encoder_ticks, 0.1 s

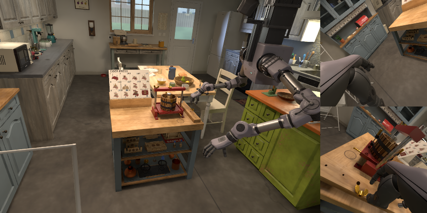R joints -20 32 99 36 -40 -12, 371 -426 849, 2 -3 -100, 97 23 2, 14, tips 15 27 124, 22 67 126, 5 44 74, -11 40 66, -27 37 60. L joints -48 67 111 12 -24 56, 331 483 951, 0 0 -100, -100 0 0, 96, tips 15 12 123, 26 -105 124, 5 -106 125, -16 -106 122, -40 -102 103. Torso joints 604. Base. Camera 627 1383 1653, 4 -90 -43, -99 -8 7
1820,2411,3170,2459,1597,1910,14,15,27,124,22,67,126,5,44,74,-11,40,66,-27,37,60,1502,2812,3314,2180,1779,2690,96,15,12,123,26,-105,124,5,-106,125,-16,-106,122,-40,-102,103,604,0,0,2048

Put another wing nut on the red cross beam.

1818,2399,3141,2477,1632,1910,13,15,26,124,22,66,126,5,43,74,-11,40,66,-27,38,60,1502,2812,3314,2180,1779,2689,96,15,12,123,26,-105,124,5,-106,125,-16,-106,122,-40,-102,103,604,0,0,2048
